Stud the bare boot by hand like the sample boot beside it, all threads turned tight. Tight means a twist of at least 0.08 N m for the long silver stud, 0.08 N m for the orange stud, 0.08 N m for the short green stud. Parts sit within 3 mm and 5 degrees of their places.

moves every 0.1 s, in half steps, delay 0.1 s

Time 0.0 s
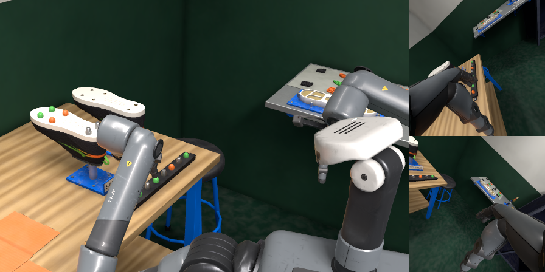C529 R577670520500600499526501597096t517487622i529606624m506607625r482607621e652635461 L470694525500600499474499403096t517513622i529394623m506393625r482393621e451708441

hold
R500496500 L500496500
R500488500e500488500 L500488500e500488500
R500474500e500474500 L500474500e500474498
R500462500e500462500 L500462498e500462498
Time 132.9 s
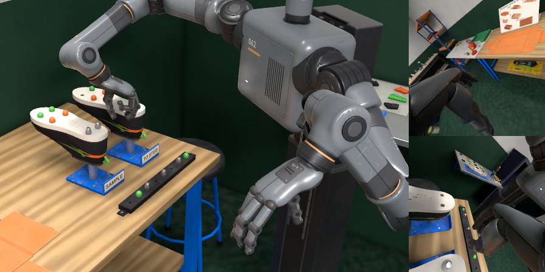C529 R451689606500600500588500548024t516527624i525567625m506567625r487540567e465618660 L532652436501600501590499544096t517513622i529394623m506393625r482393621e609666477

R550514400502386502500e455478380 Le500500500
R540550425500388502500e470484391
R529586453500390500500e481510416 Le498504496
R520610476500402498500
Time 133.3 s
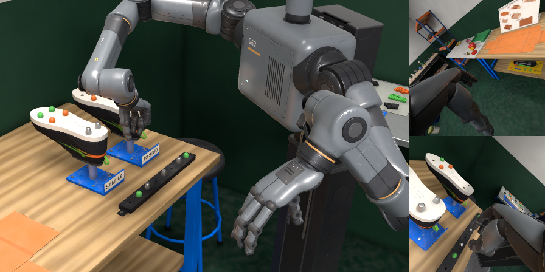C529 R461699586499600500511500599024t516527624i525567625m506567625r487540567e457617638 L533652436501600501590499544096t517513622i529394623m506393625r482393621e608667477

R513624491500418500500
R508618499498452500500
R504592500498482500500
R502552500
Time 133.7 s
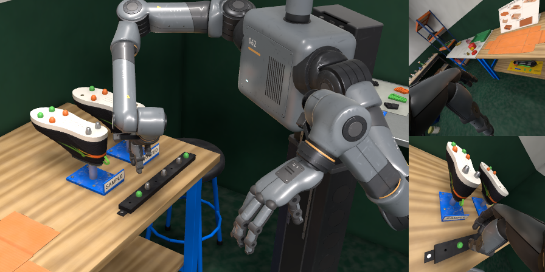C529 R463721585500600500472500596024t516527624i525567625m506567625r487540567e457627629 L532652437501600501590499544096t517513622i529394623m506393625r482393621e609666477

R500516500500500500500
hold
hold
hold
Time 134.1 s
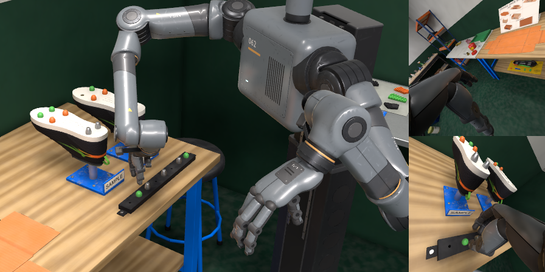C529 R463725584500600500471500596024t516527624i525567625m506567625r487540567e457628629 L532652436501600501590499544096t517513622i529394623m506393625r482393621e609666477

hold
hold
R500498498
hold
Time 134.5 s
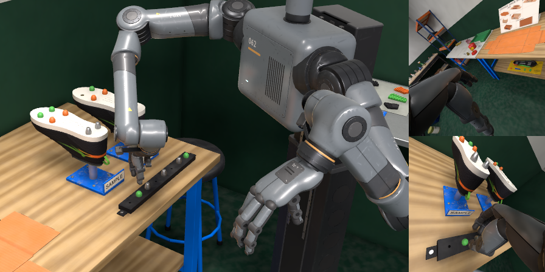C529 R463725584500600500471500596024t516527624i525567625m506567625r487540567e457628629 L532652436501600501590499544096t517513622i529394623m506393625r482393621e609666477

hold
R500506500
R500528500
R500550500
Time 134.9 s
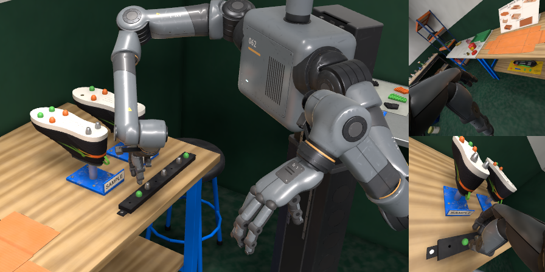C529 R463726584500600500471500596024t516527624i525567625m506567625r487540567e457629628 L533652436501600501590499544096t517513622i529394623m506393625r482393621e609666477

R500556502
R500548500t500503500i500498500m500497500
R500536500t500505500i500495500m500495500
R500526500m500494500
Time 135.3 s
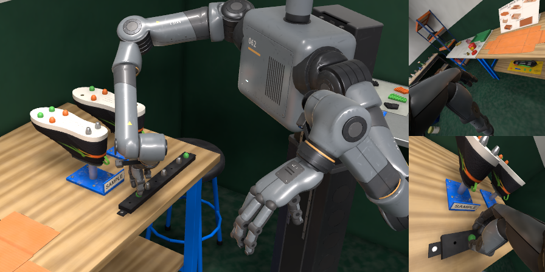C529 R463737584500600500471500596021t517528624i525566625m506565625r487540567e458636625 L532652436501600501590499544096t517513622i529394623m506393625r482393621e609666477

R500514502t500504500i500495500m500494500
Rt501504500i500495500m500495500
Ri500495500m500495500
Rt500499500i500495500m500500499
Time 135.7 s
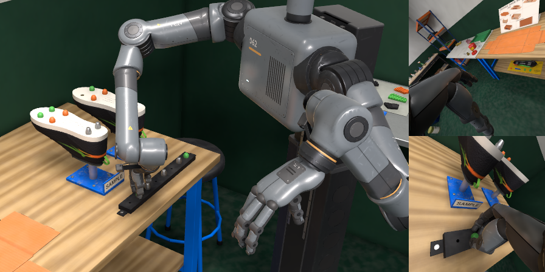C529 R463738584500600500471500596012t517531624i525560625m506559625r487540567e458636625 L533652436500600501590499544096t517513622i529394623m506393625r482393621e609666477

Ri499495500m500501500
Rt500502500i500499500m500499500
R500510500t501508498i500498499m500496499r500500499
Rt501514497i500497498m500494498r500500497
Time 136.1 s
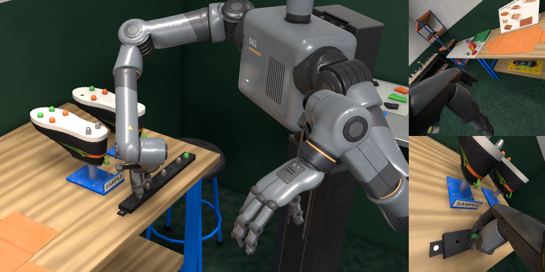C529 R463738584500600500471500596012t517530624i524557625m506559625r487540567e458636625 L533652436500600501590499544096t517513622i529394623m506393625r482393621e609666477

Rt502516495i500494497m500493497
Rr500500497
Rt502513496r500500497
R500504502t501512497i500495499r500500497
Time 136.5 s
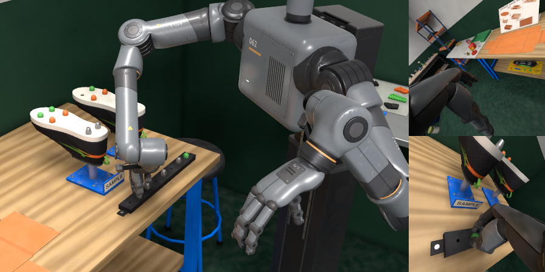C529 R463739584500600499471500596008t517533623i524557624m506559624r487540563e458636625 L533652436500600501590499544096t517513622i529394623m506393625r482393621e609666477

R500500500t501511497i500496499m500494498r500500497
R500494500r500500497
R500484500
R500460500t501510498r500501498
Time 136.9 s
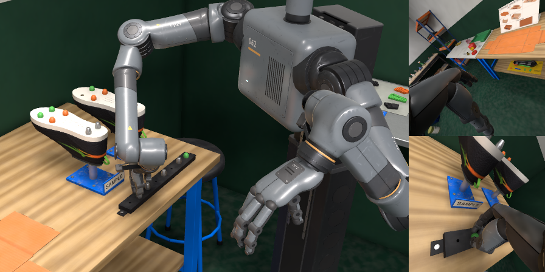C529 R463737584500600500471500596009t517533623i524557624m506559625r487540559e458635625 L532652436501600501590499544096t517513622i529394623m506393625r482393621e609666477

R500432502500498500500r500501498
R498404502500492500500
R494384505500486500500
R492374505500478500500t501510497m500495498r500501499
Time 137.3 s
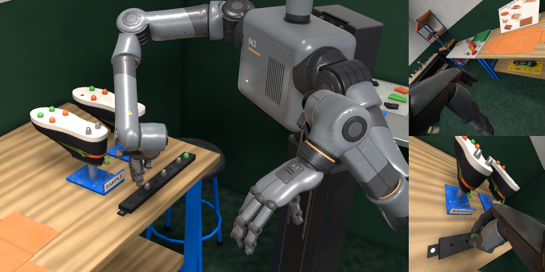C529 R462721584500600500467500595009t517532624i524557624m506558625r487541557e457623631 L532652436501600501590499544096t517513622i529394623m506393625r482393621e609666477

R491372509502472500500
R482378522502468500500
R470394541502466500500
R453432571502464500500
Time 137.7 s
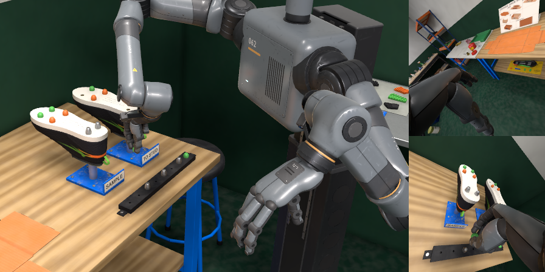C529 R459695587500600499448500585008t517533624i524557624m506558625r486542556e460605644 L533652436501600501590499544096t517513622i529394623m506393625r482393621e609666477

R438470597500466500500
R431492608500468500500
R431498610502468500500
R433500610502468500500
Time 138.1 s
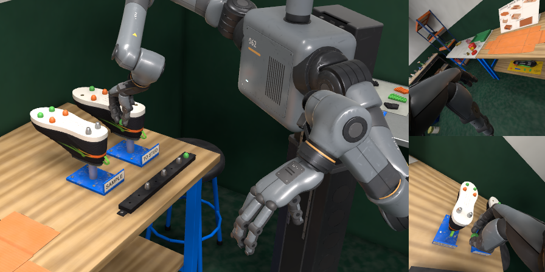C529 R446688608500600499428501570008t517533624i524557624m506558625r486542556e475600671 L532652437501600501590499544096t517513622i529394623m506393625r482393621e609666477

R433498608500468502500
R431498610500468502500
R431498610502470500500
R429500612502470500500
